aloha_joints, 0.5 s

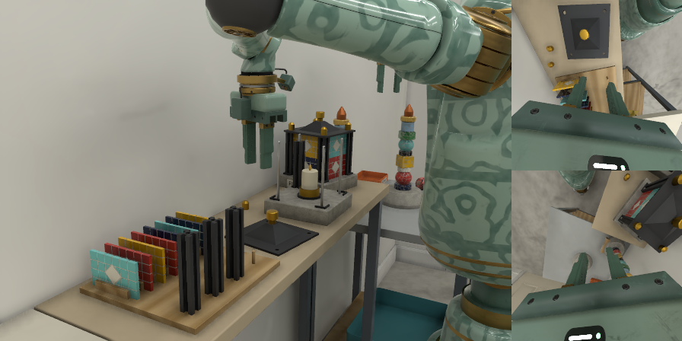R joints 129 76 -105 123 -117 124 -124, 361 -347 273, 1 0 -100, 78 62 1, 34. L joints 119 57 -114 124 -110 95 -75, 390 243 183, -1 -1 -100, -94 35 0, 38. Torso joints 353. Base. Camera -83 943 379, 55 -80 -25, -83 -56 0
[2.083, 0.991, -1.986, 2.166, -1.916, 1.658, -1.311, 0.34, 2.252, 1.326, -1.827, 2.152, -2.048, 2.165, -2.169, 0.31, 0.353, 0.000, 0.000, 0.000]

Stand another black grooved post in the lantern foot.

[2.142, 1.344, -2.071, 2.218, -2.065, 1.777, -1.275, 0.34, 2.252, 1.326, -1.828, 2.152, -2.049, 2.166, -2.169, 0.31, 0.353, 0.000, 0.000, 0.000]
